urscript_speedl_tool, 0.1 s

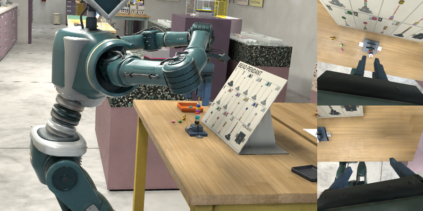R 142 329 1519, 0 100 -1, 40 -1 -92, 110. L 179 371 1810, 0 100 0, 19 0 -98, 24. Base. Camera 1383, 1 23 97, 100 -6 0

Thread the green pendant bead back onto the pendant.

speedl(in_tool([0.000, 0.000, 0.000, 0.00, 0.00, 0.00]), a=5) # right
rq_move(0) # right
speedl(in_tool([-0.029, -0.180, -0.038, 0.00, 0.00, 0.00]), a=5) # left
rq_move(199) # left
set_base([0.000, 0.000, 0.00])
